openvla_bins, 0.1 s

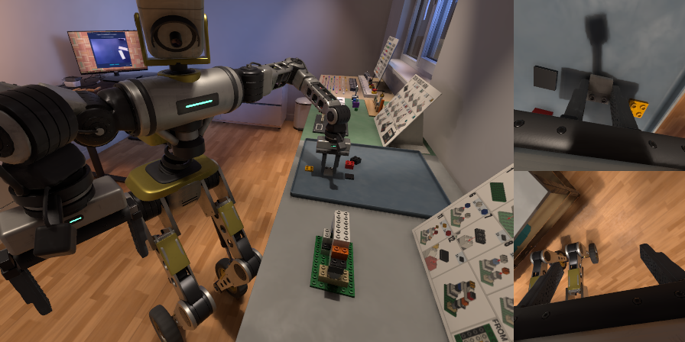R -214 135 345, -1 86 52, -70 36 -61, 110. L 267 -6 959, -1 86 51, -97 -12 19, 31. Base. Camera 520, 1 -86 -51

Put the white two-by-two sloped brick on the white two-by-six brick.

128 128 128 128 128 128 255 128 121 124 128 128 128 45 128 128 128
